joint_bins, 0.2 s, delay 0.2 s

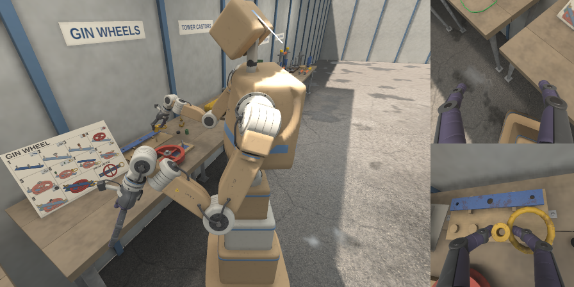R joints 31 1 15 87 17 -81 92, 567 -401 105, 57 -9 -82, -49 -83 -25, 26, tips 0 -20 145, 0 23 146. L joints 19 17 -5 120 17 -107 100, 462 374 163, 51 19 -84, 34 -94 0, 126, tips 0 75 146, 0 -74 147. Torso joints 589. Base. Camera 120 779 678, 5 -86 -51, -100 -3 -4

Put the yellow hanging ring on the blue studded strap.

108 145 100 162 138 106 150 22 128 128 128 128 128 128 128 128 128 128 128 128 128 255 128 128 128 128 128 128 128 128 128 128
